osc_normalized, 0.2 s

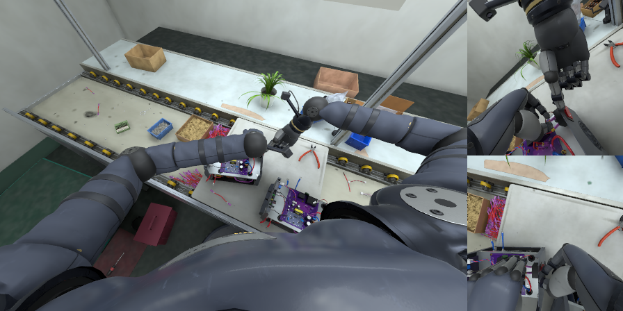R 413 -222 204, -30 80 -52, 42 -38 -82, 0, tips 14 38 123, 18 49 125, 6 44 68, -10 41 61, -21 40 55. L 439 -174 186, 8 6 -99, -89 46 -4, 0, tips 14 -36 124, 16 -57 125, 6 -43 73, -10 -40 64, -21 -39 58. Base. Head -13 60. Camera 116 -16 730, 49 -11 -86, -23 -97 0

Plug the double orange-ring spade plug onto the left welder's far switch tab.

[-0.004, -0.002, 0.006, 0.000, 0.000, 0.000, 1.00, 0.000, 0.000, 0.000, 0.000, 0.000, 0.000, 0.000, 0.000, 0.000, 0.000, 0.000, 0.000, 0.000, 0.000, 0.000, 0.009, 0.016, 0.009, 0.025, 0.031, -0.153, 0.98, 0.000, 0.000, 0.000, 0.002, 0.007, 0.000, 0.000, 0.001, 0.000, 0.000, 0.000, 0.000, -0.002, -0.002, 0.009, 0.000, 0.000, 0.000, 0.000, 0.000]
